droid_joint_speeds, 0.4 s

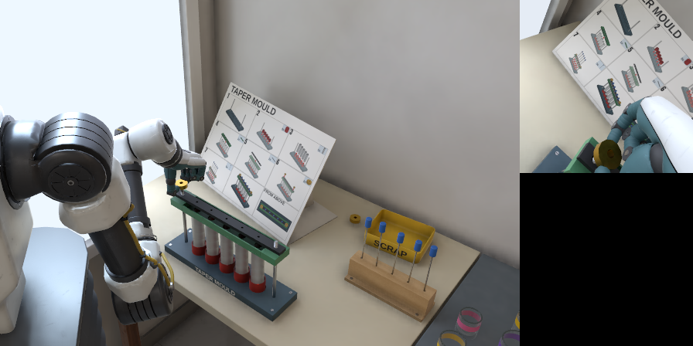R joints 4 10 120 -13 -94 37, 412 -331 966, 0 0 -100, 77 -64 0, 14, tips 17 26 106, 17 66 108, 6 45 63, -10 43 56, -22 42 52. Torso joints 431. Base. Camera -649 -319 1729, 81 -15 -56, -17 -98 1

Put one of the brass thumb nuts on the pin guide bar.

[-0.03, -0.02, -0.05, -0.03, 0.07, 0.03, 1.00, 0.000, 0.000, 0.000, 0.000, 0.000, 0.000, 0.000, 0.000, 0.000, 0.000, 0.000, 0.000, 0.000, 0.000, 0.000, 0.000, 0.000, 0.000, 0.000]
